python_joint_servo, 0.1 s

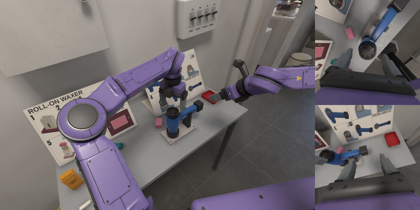R joints 143 45 59 125 69 63 46, 507 -92 235, 65 23 -72, 33 -94 0, 70. L joints 127 29 67 88 88 107 -24, 516 113 209, 0 0 -100, -66 -75 0, 85. Torso joints 663. Base. Camera 58 213 640, 74 -5 -67, -15 -99 -8
right.servo_j([2.502, 0.791, 1.028, 2.180, 1.208, 1.095, 0.804])
right.gripper.move(0.070)
left.servo_j([2.220, 0.498, 1.165, 1.527, 1.537, 1.875, -0.421])
left.gripper.move(0.085)
torso.move(0.663)
base.move(0.000, 0.000, 0.000)

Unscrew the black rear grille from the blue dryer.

left.servo_j([2.216, 0.503, 1.164, 1.535, 1.535, 1.867, -0.414])
